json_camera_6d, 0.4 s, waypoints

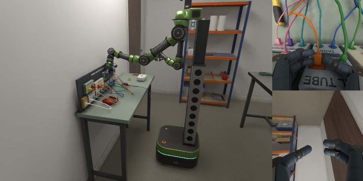R 302 -404 2339, -2 35 94, -100 -3 -1, 26, tips 0 -22 129, 12 21 130, -12 21 131. L -267 -143 1766, -3 89 45, -32 42 -85, 16, tips 0 18 128, 12 -16 131, -12 -15 130. Base. Camera 1544, 0 -93 -37
{"right": {"position": [0.302, -0.404, 2.339], "rotation": [-0.022, 0.936, -0.352, -1.000, -0.029, -0.013], "gripper": 0.026, "thumb": [0.000, -0.022, 0.129], "index": [0.012, 0.021, 0.130], "middle": [-0.012, 0.021, 0.131]}, "left": {"position": [-0.267, -0.143, 1.766], "rotation": [0.946, 0.175, -0.273, -0.322, 0.421, -0.848], "gripper": 0.016, "thumb": [0.000, 0.018, 0.128], "index": [0.012, -0.016, 0.131], "middle": [-0.012, -0.015, 0.130]}, "base": [0.000, 0.000, 0.000]}

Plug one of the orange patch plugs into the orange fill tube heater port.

{"right": {"position": [0.194, -0.382, 2.307], "rotation": [-0.347, 0.893, -0.286, -0.897, -0.405, -0.175], "gripper": 0.026, "thumb": [0.000, -0.022, 0.129], "index": [0.012, 0.021, 0.130], "middle": [-0.012, 0.021, 0.131]}, "left": {"position": [-0.237, -0.160, 1.730], "rotation": [0.958, 0.160, -0.238, -0.285, 0.425, -0.859], "gripper": 0.026, "thumb": [0.000, 0.021, 0.129], "index": [0.012, -0.021, 0.131], "middle": [-0.012, -0.023, 0.130]}, "base": [0.000, 0.000, 0.000]}
